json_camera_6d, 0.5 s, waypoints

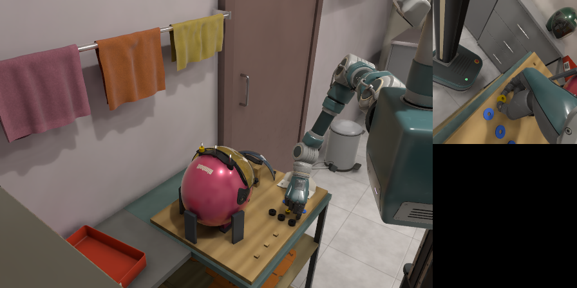R 297 255 1260, -1 87 50, -32 47 -82, 5, tips 15 33 124, 16 60 125, 7 45 63, -10 43 56, -22 41 51. Base. Camera 1639, 0 -87 -50
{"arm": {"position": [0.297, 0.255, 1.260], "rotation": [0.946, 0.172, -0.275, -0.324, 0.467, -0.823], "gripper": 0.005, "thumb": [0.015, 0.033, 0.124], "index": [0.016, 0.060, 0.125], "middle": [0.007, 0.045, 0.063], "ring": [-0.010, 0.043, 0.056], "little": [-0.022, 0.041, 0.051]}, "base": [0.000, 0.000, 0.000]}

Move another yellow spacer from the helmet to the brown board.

{"arm": {"position": [0.297, 0.257, 1.261], "rotation": [0.947, 0.170, -0.274, -0.322, 0.468, -0.823], "gripper": 0.016, "thumb": [0.015, 0.024, 0.124], "index": [0.015, 0.067, 0.125], "middle": [0.007, 0.045, 0.062], "ring": [-0.011, 0.043, 0.056], "little": [-0.022, 0.041, 0.051]}, "base": [0.000, 0.000, 0.000]}
